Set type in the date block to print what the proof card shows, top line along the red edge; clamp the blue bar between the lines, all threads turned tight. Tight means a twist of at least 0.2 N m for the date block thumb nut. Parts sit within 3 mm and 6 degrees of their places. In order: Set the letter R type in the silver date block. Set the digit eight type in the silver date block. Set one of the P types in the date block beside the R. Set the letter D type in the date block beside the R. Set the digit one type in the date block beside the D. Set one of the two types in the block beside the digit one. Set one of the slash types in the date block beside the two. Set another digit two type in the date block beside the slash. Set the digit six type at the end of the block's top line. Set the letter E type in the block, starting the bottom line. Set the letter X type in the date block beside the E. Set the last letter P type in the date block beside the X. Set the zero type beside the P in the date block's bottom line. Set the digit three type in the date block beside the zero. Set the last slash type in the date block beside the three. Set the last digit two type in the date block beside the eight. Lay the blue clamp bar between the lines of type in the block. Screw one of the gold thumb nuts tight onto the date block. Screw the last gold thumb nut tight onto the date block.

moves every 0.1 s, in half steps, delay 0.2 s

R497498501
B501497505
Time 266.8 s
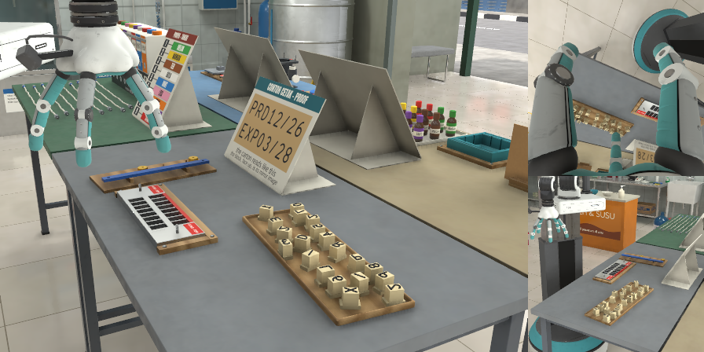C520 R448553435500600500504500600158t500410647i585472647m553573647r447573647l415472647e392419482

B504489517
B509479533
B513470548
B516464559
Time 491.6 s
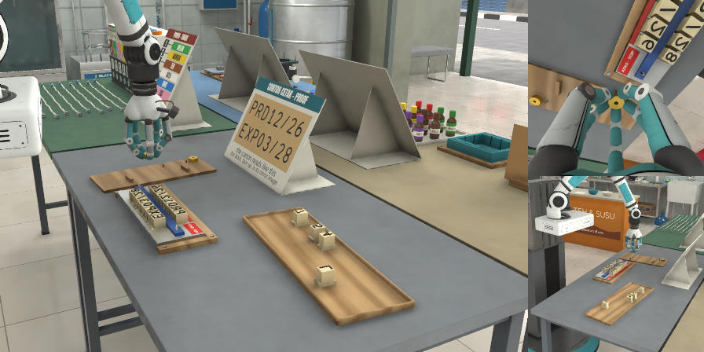C520 R433607583500600500400500501021t500483646i517494646m511515646r489516646l483494646e408457532

R540498384498490499500
R542498386498490499500
R542498386498490499500
R542498386498490499500i479510486r513479486
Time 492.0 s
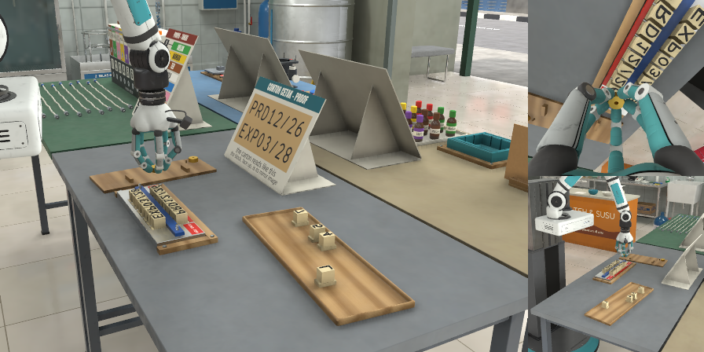C520 R442607558500600501400500493021t500483646i517494646m511515646r489516646l483494646e415452521

R539498386498490499500
R539498389500490500500
R538500395
R532504410498500499500
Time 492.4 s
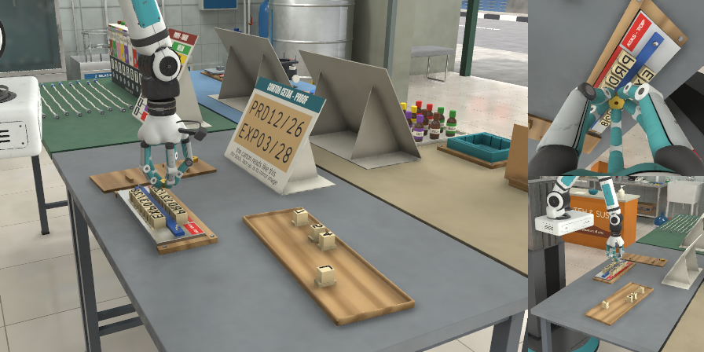C520 R451607533500600500401500486021t500483646i517495646m511515646r489516646l483494646e421450508

R524506432498504499500
R515510457498500499500
R507512478498492499500
R502508494
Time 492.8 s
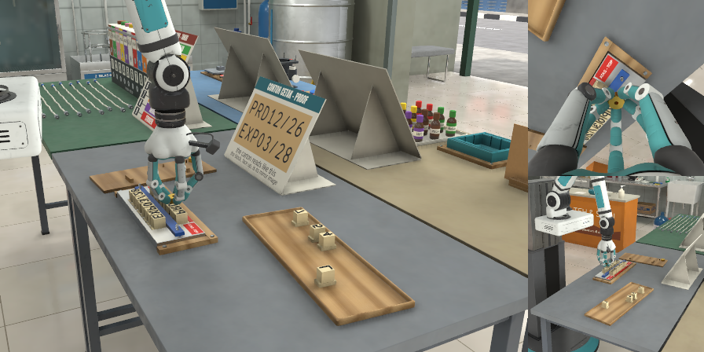C520 R458608515500600501401500485021t500483646i517495646m511515646r489516646l483494646e426450501

R499502497
hold
hold
hold
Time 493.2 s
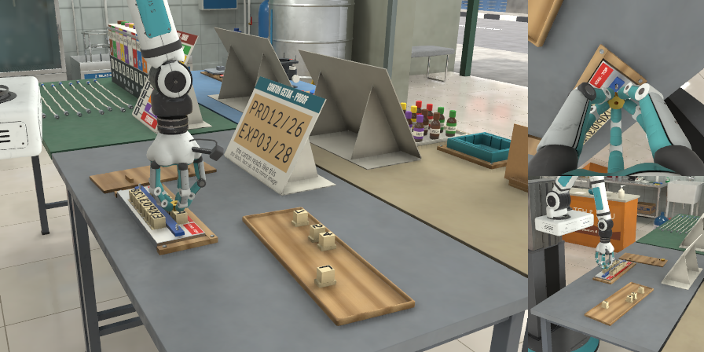C520 R459610514500600500402500482021t500483646i517495646m511515646r489516646l483494646e427451501

hold
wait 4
R499512497
R499528497
R499532497
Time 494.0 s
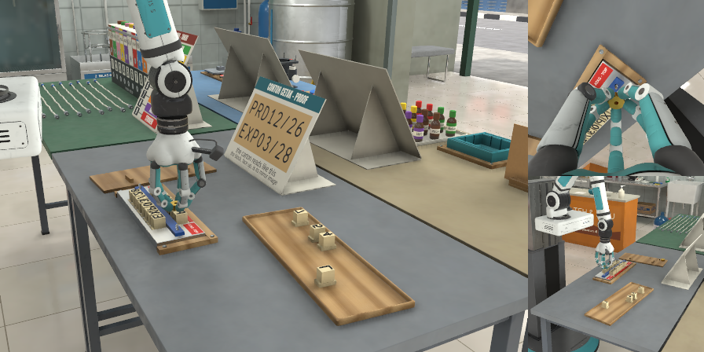C520 R459610514500600500402500482021t500483646i517495646m511515646r489516646l483494646e428452501

R499528497
R498522499
R497514498
R498510499
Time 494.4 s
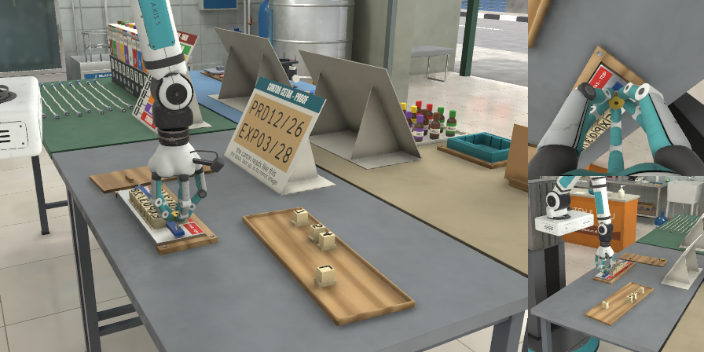C520 R459617514500600500402500482021t500483646i517495646m511515646r489516646l483494646e433457503

R499508497
R499508497t500515491m487480485r512478485l522510485
R499506497
hold
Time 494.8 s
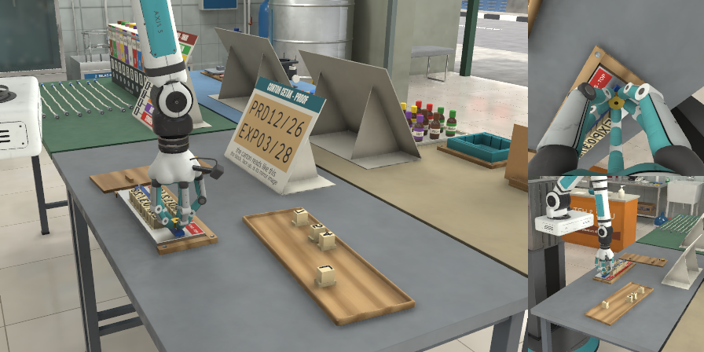C520 R459620514500600500402500482021t500483646i517495646m511515646r489516646l483494646e435459504

R498500499
hold
hold
R499498497500522500500t500519488i473511481m484474480r517474480l527513480
R499498497500550500500t500520487i472511479m483473478r518473478l528513478
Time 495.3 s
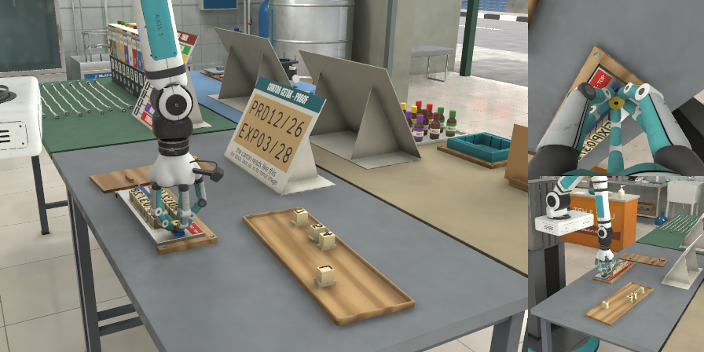C520 R459621514500600500402500482021t500483646i517495646m511516646r488516646l483494646e436459504

R499498497500576500500t500521487i471511479l529513478
R499498497500594500500
R499498497500602500500
R499498497500604500500
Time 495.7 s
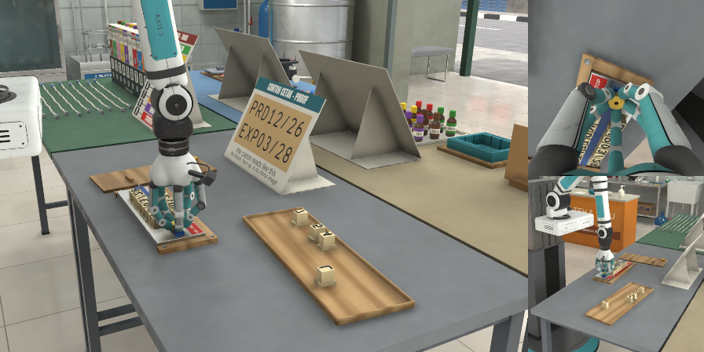C520 R459621514500600500403500525021t500483646i517494646m511515646r489516646l483495646e436459504

R499498497498604499500
R499498497498604499500
R499498497501606498500
R499498497501606498500i472513479r516472478
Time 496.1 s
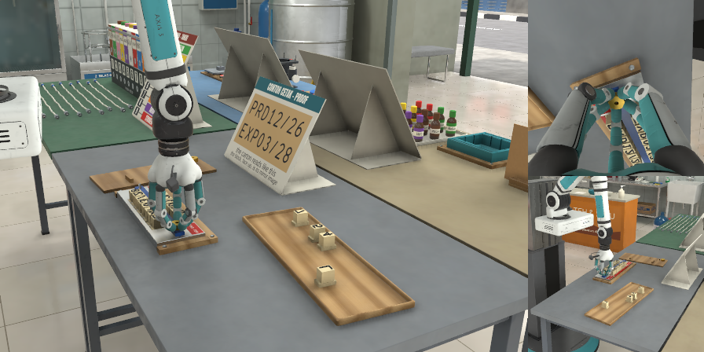C520 R458621514500600500449500586021t500483645i517494646m511515646r489516646l483495646e436459504

R499498497500604500500
R499498497500604500500
R499498497500606500500
R499498497500604500500
